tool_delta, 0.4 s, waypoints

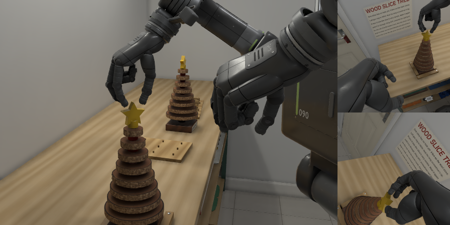R -71 189 763, 0 100 1, -95 0 -31, 24, tips 15 27 124, 24 66 126, 7 66 125, -10 40 65, -22 40 58. L 104 159 502, 7 91 40, 99 0 -16, 20, tips 15 -22 124, 15 -71 126, 7 -43 74, -10 -40 66, -22 -39 60. Base. Camera 432, 0 27 96, 100 -1 0

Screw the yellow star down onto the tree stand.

R498499500500500408499t500500500i500500500m500500500r500500501l500500500 L500500500500500500500 B500500500
